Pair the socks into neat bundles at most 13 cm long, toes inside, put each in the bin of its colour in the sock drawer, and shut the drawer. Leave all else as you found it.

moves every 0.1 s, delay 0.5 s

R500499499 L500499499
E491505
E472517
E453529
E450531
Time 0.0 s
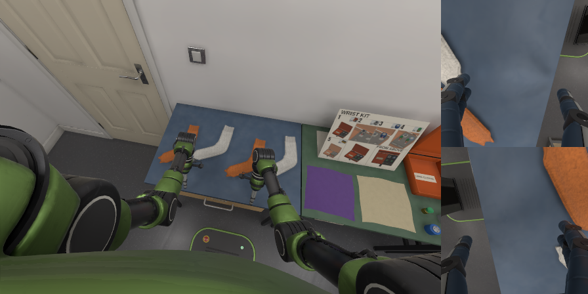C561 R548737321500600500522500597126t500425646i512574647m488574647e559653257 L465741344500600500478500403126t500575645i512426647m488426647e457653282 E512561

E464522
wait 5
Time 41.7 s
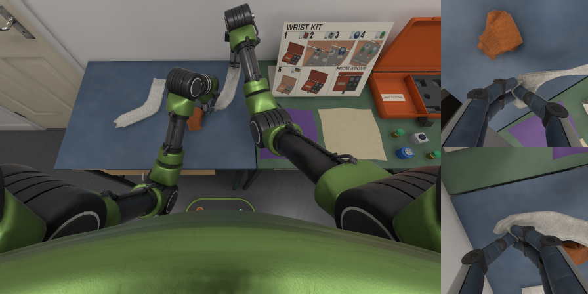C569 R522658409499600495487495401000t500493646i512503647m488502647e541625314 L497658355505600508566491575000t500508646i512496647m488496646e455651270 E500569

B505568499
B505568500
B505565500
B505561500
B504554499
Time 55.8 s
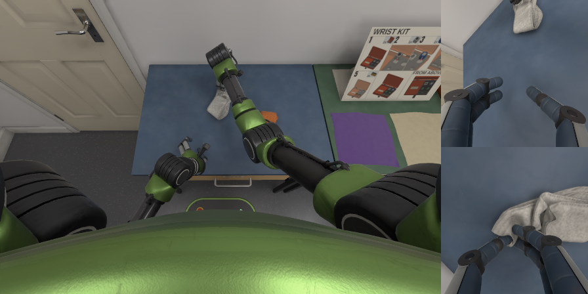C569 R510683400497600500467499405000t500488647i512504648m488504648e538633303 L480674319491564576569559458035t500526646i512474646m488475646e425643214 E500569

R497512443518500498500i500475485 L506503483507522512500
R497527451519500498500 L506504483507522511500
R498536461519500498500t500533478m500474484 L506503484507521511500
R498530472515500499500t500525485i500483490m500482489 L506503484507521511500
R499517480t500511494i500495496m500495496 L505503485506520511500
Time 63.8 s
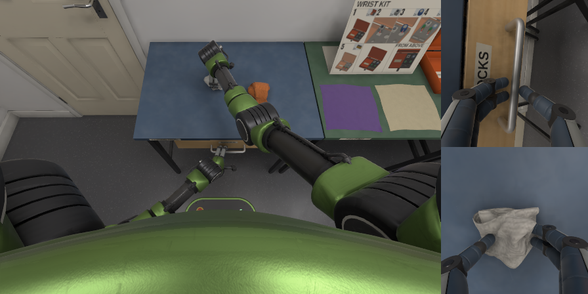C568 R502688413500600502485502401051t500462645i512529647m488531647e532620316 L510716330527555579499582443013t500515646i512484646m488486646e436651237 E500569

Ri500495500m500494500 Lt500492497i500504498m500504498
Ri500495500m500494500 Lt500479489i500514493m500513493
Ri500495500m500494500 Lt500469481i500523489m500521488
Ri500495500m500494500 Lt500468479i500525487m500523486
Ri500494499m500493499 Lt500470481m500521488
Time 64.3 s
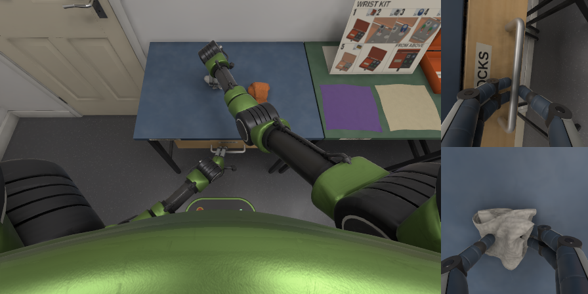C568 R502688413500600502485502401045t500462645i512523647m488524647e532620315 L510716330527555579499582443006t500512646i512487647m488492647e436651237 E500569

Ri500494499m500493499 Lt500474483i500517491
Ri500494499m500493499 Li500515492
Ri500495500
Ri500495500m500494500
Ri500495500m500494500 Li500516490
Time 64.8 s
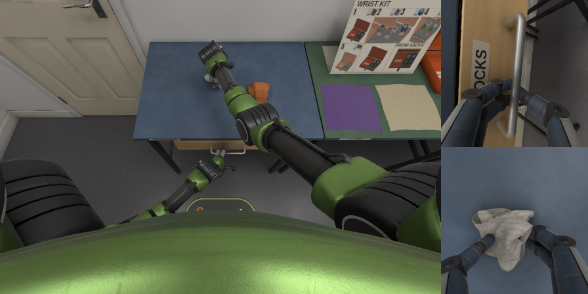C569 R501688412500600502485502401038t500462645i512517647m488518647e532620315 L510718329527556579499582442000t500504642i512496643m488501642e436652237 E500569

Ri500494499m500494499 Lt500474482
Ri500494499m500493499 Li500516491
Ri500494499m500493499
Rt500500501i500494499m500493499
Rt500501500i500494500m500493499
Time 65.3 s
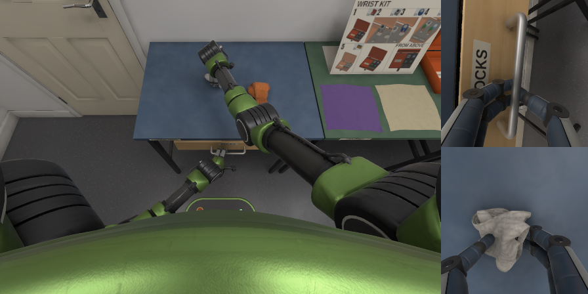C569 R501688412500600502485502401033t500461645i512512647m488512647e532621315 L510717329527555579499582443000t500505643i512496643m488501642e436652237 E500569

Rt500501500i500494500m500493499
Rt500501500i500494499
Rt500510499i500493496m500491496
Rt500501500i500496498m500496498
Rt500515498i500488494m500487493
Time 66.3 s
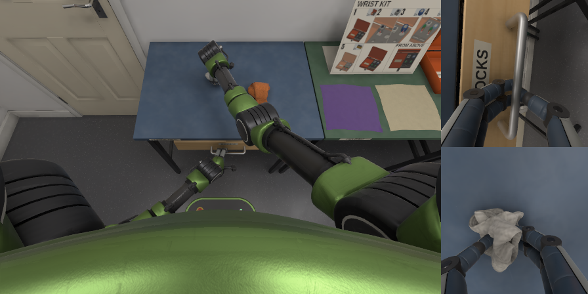C569 R502688412500600502485502401025t500460644i512502646m488503647e532621315 L510717329527555579499582443000t500505643i512497643m488502642e436652236 E500569

Rt500536488i500477485m500476485
Rm500476485
Rt500509500i500496499m500495498
Rt500522495i500487493m500486492
Rt500535488i500479486m500477486
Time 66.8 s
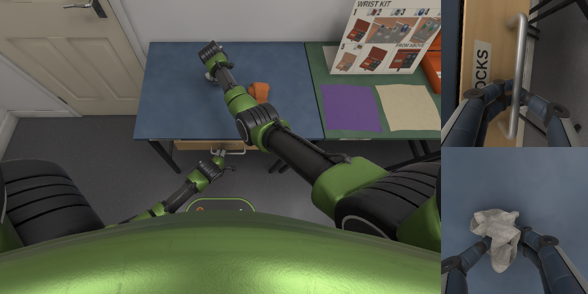C569 R501688412500600502485502401018t500464644i512499645m488500646e532620315 L510717329527555579499582443000t500505643i512497643m488502642e436651236 E500569

Rm500476485 L501495497
Ri500478486 L501495490
R502505495 L501495480
R502504495 L501495465
R502501495 L501495454
R502490495 L501495446t500473482
R502478494 L501495443
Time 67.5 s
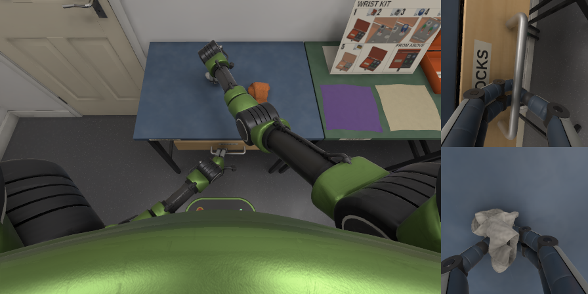C569 R502688412500600502485502401014t500467644i512497644m488499645e532620315 L510717329527555579499582443000t500505643i512497643m488502642e436651236 E500569

R502465491 L501495442
R501455487 L500495441
R501448480 L500496440
R501447476 L501496440
R501461479 L501496441
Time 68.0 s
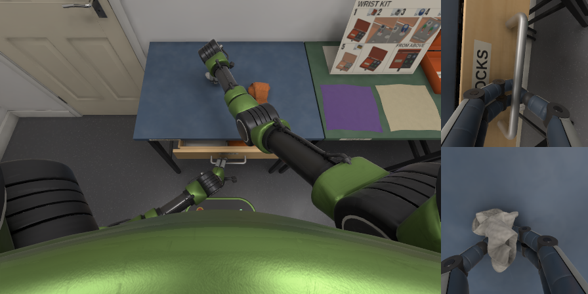C569 R502687411500600501485501401014t500467644i512497644m488499645e533621314 L511717315527555579500582443000t500505643i512497643m488502642e428650234 E500569

R501477487 L501496444
L500496452
L500496461
L500496474
hold
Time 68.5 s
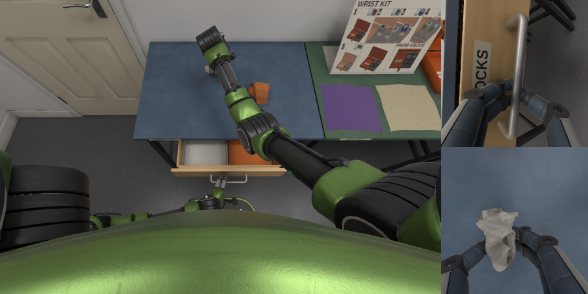C569 R502669406500600501485501401013t500468644i512497644m488499645e534626310 L510717293527555579500582443000t500505643i512497643m488502642e415647242 E500569

hold
hold
hold
hold
hold
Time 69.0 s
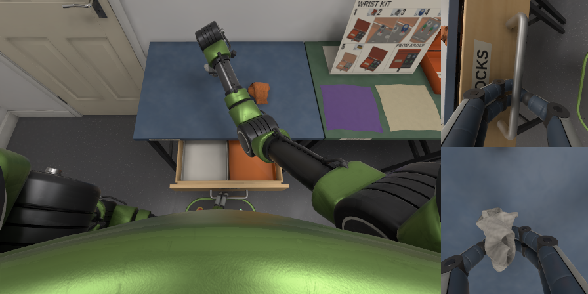C569 R502666404500600500485500401013t500468644i512497645m488499645e534627308 L510717277527555579500582443000t500505643i512497643m488502642e414646256 E500569

R498500477501501500500
R494500455
R492501435
R491501429500502500500
R491501428
R491502428499502500500
R491502428499502500500
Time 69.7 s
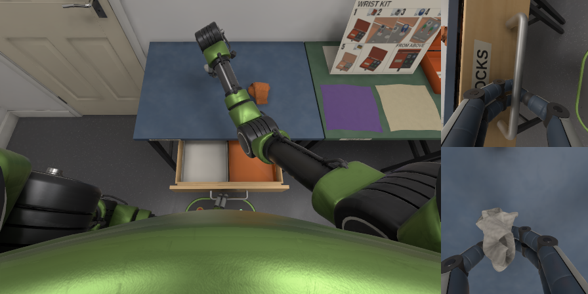C569 R501666401500600500485500401013t500468644i512497645m488499645e534627308 L510717277527555579500582443000t500505643i512497643m488502642e414646256 E500569

R491502427
R491502427500502500500
R491501428
R491502428500502499500
R491502428499502499500
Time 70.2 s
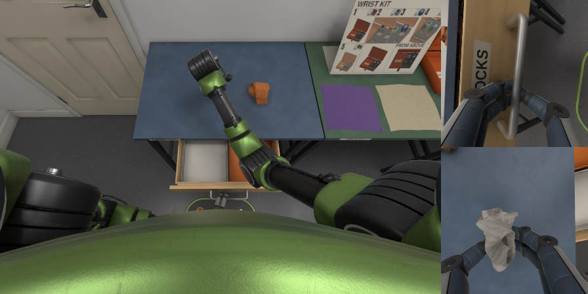C569 R497667374500600501483501402013t500468644i512497644m488499645e536641289 L510717277527555579500582443000t500505643i512497643m488502642e414646257 E500569

R491503428499502500500
R491506429499502500500
R492517434499502500500
R493530442
R495547459
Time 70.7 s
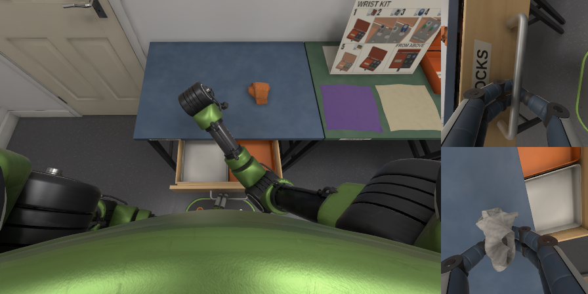C569 R492668346500600501481501402013t500468644i512497644m488499645e541649272 L510717277527555579500582443000t500505643i512497643m488502642e414646257 E500569

R498559476500501500500
R499566490
R500568497
R501566499
R501561500
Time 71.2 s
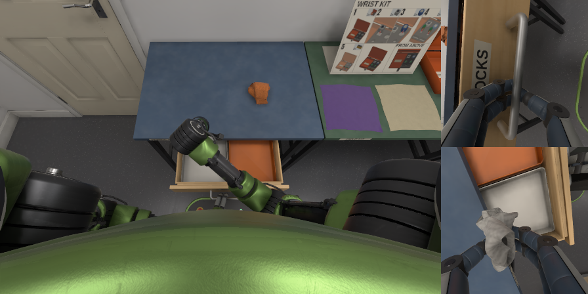C569 R488674320500600500479500402013t500468644i512497644m488499645e548652258 L510717277527555579500582443000t500505643i512497643m488502642e414646257 E500569

R502551499
R502542499
R501534499
R501529499
R501520499
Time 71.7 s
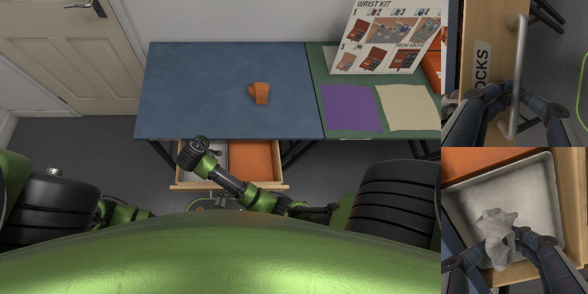C569 R487700317501600500478500402013t500468644i512497644m488499645e555653253 L510717277527555579500582443000t500505643i512497643m488502642e414646257 E500569

R501512499t500533488i500479487
Rt500527492i500490493m500488492
R502505499t500516498i500511500m500509499
Rt500508501i500523501m500523501
Rt500505502i500525501m500523501
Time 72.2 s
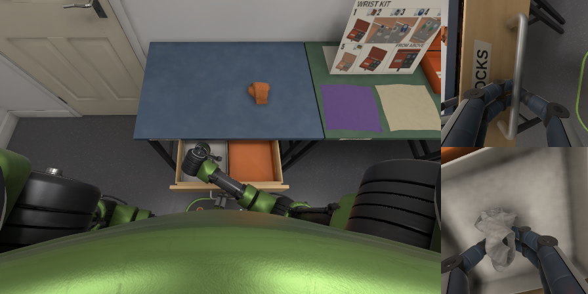C569 R487716317500600500478500402013t500468644i512497644m488499645e555653252 L510717277527555579500582443000t500505643i512497643m488502642e414646257 E500569

Rt500503502i500521500m500519500
Rt500503502i500515500m500513500
Ri500505500
Rt500496501i500504500m500505500
R502503497t500493500i500503500
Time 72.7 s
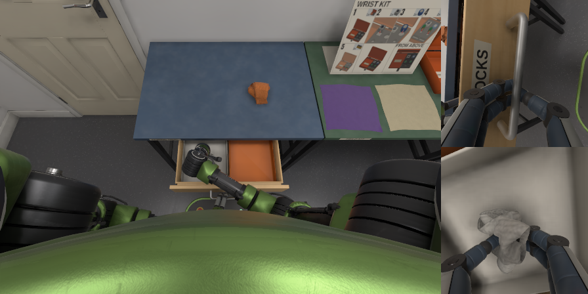C569 R487717317500600501478501403024t500473644i512513646m488515646e555653253 L510717277527555579500582443000t500505643i512498643m488502642e414646257 E500569

Rt500491500m500501500
Rt500492500
Rt500494500
R502499499
R502495499t500498501
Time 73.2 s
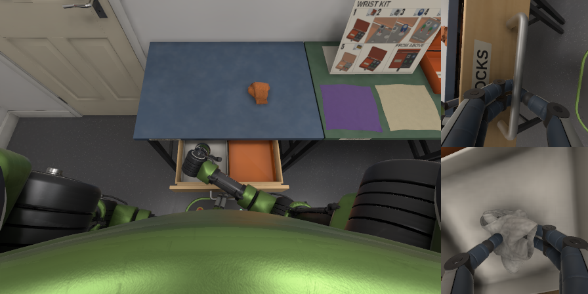C569 R487717318500600502478502403041t500473646i512530646m488532646e555653253 L510717277527555579500582443000t500505643i512498643m488502642e414646257 E500569

R501489499
R501481499t500500501
R501467499
R501453499t500496499i500506500m500506500
R501441499t500495499i500508500m500508500
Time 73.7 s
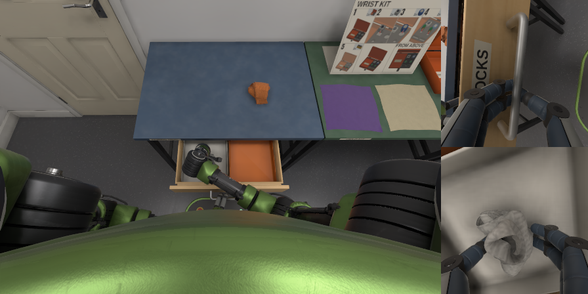C569 R487717317500600501478501403051t500464645i512532646m488532646e555653252 L510717277527555579500582443000t500505643i512498643m488502642e414646257 E500569

R501434499
R502430500
R505429504
R514436515502500500500
R524447528504499500500
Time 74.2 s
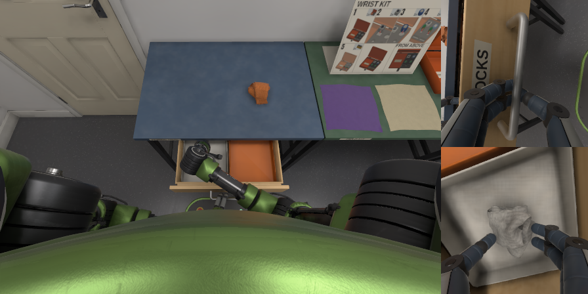C569 R488706317500600501478501403055t500462646i512535646m488534646e556653252 L510717277527555579500582443000t500505643i512498643m488502642e414646257 E500569

R536464540506499500500
R543478549507499499500
R546489553508499499500
R547493555508499499500
R548495555509498500500
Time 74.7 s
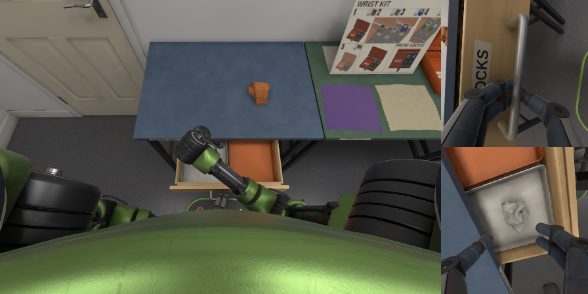C569 R490680320500600502478501402064t500459645i512540646m488540646e553653254 L510717277527555579500582443000t500505643i512498643m488502642e414646257 E500569

R548495556509498500500
R548496556509499500500
R548496556509499500500
R548496556509499500500
R548496556509499500500
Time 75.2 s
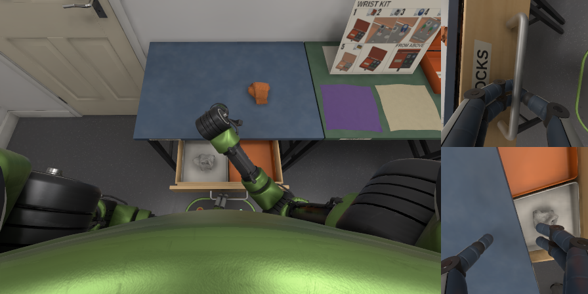C569 R507672340500599510480510403064t500459645i512540646m488540646e554653256 L510717277527555579500582443000t500505643i512498643m488502642e414646257 E500569

R548496556509499500500
R548495556509499500500
R548495556509498500500
R548495556509498500500
R548496556509498500500
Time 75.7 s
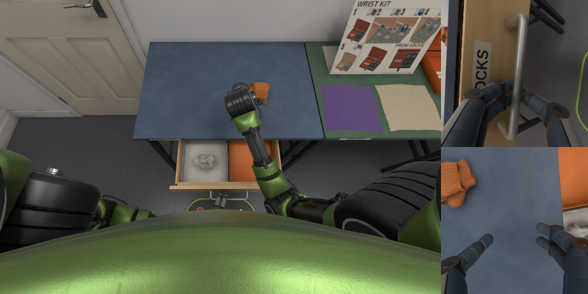C569 R526670362499598521482521404064t500459645i512540646m488540646e555653260 L510717277527555579500582443000t500505643i512498643m488502642e414646257 E500569

R545496553509499500500
R533497538
R519498521
hold
hold
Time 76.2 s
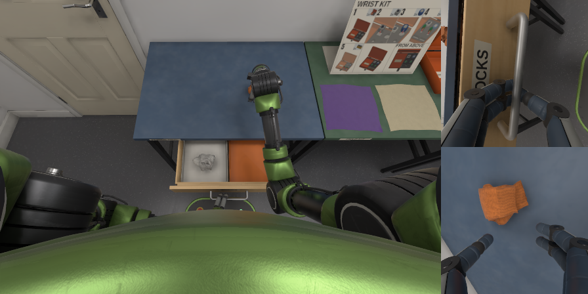C569 R545668385499595532484531406064t500459645i512540646m488540646e557651270 L510717277527555579500582443000t500505643i512498643m488502642e414646257 E500569

R500499499501500500500
hold
hold
R498520494492500500500
R496539490485500500500
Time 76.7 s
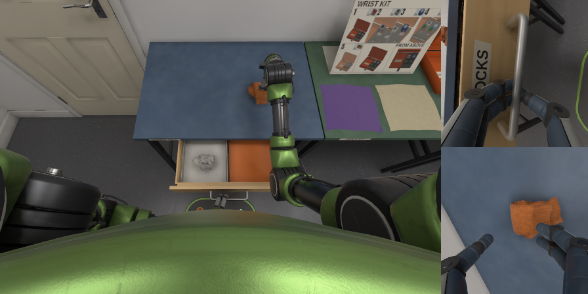C569 R556668397499593538484537408064t500459645i512540646m488540646e559649278 L510717277527555579500582443000t500505643i512498643m488502642e414646257 E500569

R496549490479500500500
R497545493478500499500
R499539497477500499500
R500534499479500499500
R500524500485500499500
hold
